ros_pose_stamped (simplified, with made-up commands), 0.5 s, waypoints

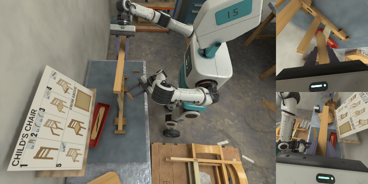R 545 114 1297, -4 72 -69, 100 7 1, 32. L 492 180 1001, 74 33 -59, -64 62 -45, 41. Base. Camera 415 634 1897, 2 -47 -88, -99 -12 4
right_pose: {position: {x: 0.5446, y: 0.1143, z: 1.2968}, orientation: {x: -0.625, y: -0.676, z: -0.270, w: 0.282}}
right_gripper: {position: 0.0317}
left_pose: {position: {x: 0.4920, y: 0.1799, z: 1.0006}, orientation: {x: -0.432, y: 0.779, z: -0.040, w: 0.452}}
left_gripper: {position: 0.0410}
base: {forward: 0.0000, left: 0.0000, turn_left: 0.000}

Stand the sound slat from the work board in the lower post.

right_pose: {position: {x: 0.5442, y: 0.1139, z: 1.2977}, orientation: {x: -0.624, y: -0.676, z: -0.270, w: 0.283}}
right_gripper: {position: 0.0004}
left_pose: {position: {x: 0.5079, y: 0.0927, z: 0.9266}, orientation: {x: -0.168, y: 0.854, z: 0.014, w: 0.492}}
left_gripper: {position: 0.0310}
base: {forward: -0.0001, left: -0.0001, turn_left: 0.000}
